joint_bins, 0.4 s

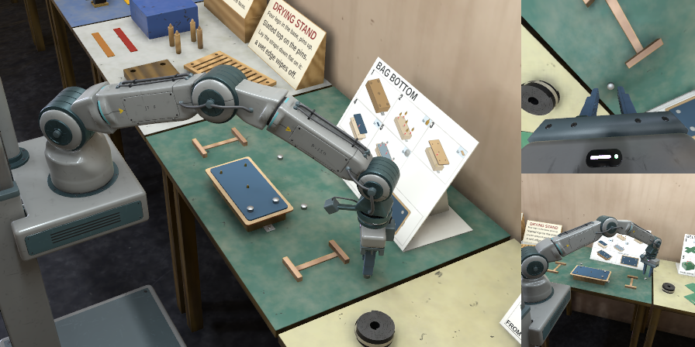R joints 46 65 -8 51 8 65 -19, 514 -522 47, 0 0 -100, 56 83 0, 34. Torso joints 508. Base. Camera -189 -1349 1090, 38 70 -60, 88 -48 0

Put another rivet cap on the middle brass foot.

127 133 128 127 128 125 129 72 128 128 128 128
